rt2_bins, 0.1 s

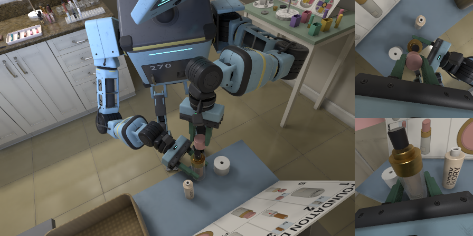R 578 42 45, 63 72 -29, 75 -66 1, 46. L 553 51 179, 19 -10 -98, -50 -86 -1, 35. Base. Camera 943 1 708, -68 -1 -74, 10 99 -11

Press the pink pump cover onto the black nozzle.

0 128 128 128 128 128 128 172 134 125 125 127 128 127 255 128 128 128
